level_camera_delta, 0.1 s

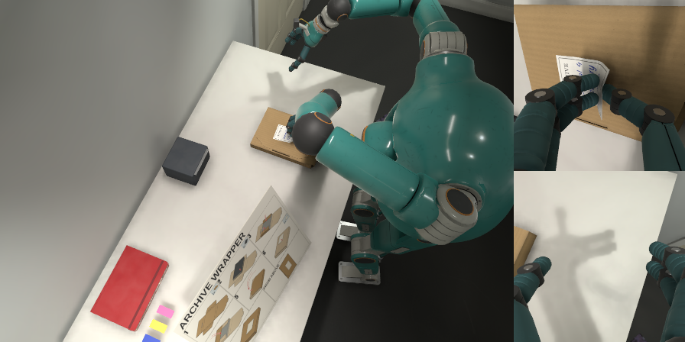R 101 1102 991, -56 83 0, 0 0 100, 105, tips 0 -62 145, 12 60 147, -12 60 147. L 111 1181 718, -32 94 14, 87 35 -36, 0, tips 0 8 144, 12 -8 146, -12 -8 146. Base. Camera 1239, -2 90 44, 100 2 0

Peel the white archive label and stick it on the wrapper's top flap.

R500500500500500500501t500500500i500501500m500500500 L498501501493500483509t500507501i500493501m500493501 B500500500
